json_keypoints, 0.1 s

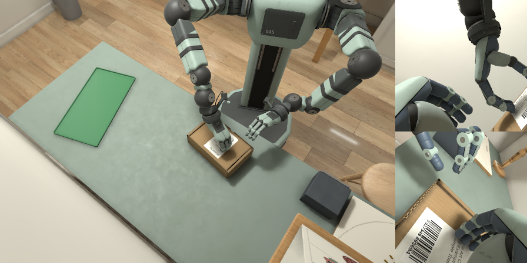R 580 -135 932, 0 0 -100, 69 73 0, 45, tips 13 11 104, 18 68 105, 4 69 105, -10 69 102. L 551 -35 970, 65 -46 -61, -47 39 -79, 16, tips 12 -25 105, 18 -53 105, 3 -53 105, -10 -53 102. Base. Camera 1061 -83 1878, -46 -14 -88, -24 97 -3
{"right": {"points": [580.0, -134.6, 1051.5, 557.5, -158.6, 931.6, 602.4, -111.3, 931.4], "thumb": [12.6, 10.5, 104.2], "index": [17.5, 68.1, 105.2], "middle": [3.7, 68.6, 105.2], "ring": [-10.3, 68.8, 102.2]}, "left": {"points": [473.5, 19.5, 1043.3, 542.6, -28.5, 955.9, 559.3, -42.5, 984.1], "thumb": [12.2, -25.0, 104.5], "index": [18.2, -53.5, 105.4], "middle": [3.4, -53.0, 105.0], "ring": [-10.0, -53.4, 101.9]}, "base": [0.0, 0.0, 0.000]}

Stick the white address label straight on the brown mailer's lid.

{"right": {"points": [581.6, -135.5, 1049.6, 558.5, -159.6, 929.7, 603.8, -111.8, 929.4], "thumb": [12.8, 10.5, 104.2], "index": [17.5, 68.4, 105.2], "middle": [3.7, 68.0, 105.3], "ring": [-10.4, 69.4, 102.2]}, "left": {"points": [474.6, 18.8, 1043.0, 543.6, -29.1, 955.4, 560.3, -43.2, 983.5], "thumb": [12.5, -24.7, 104.6], "index": [18.7, -53.6, 105.4], "middle": [3.5, -53.1, 104.9], "ring": [-10.1, -53.4, 102.0]}, "base": [-0.2, 0.1, 0.000]}
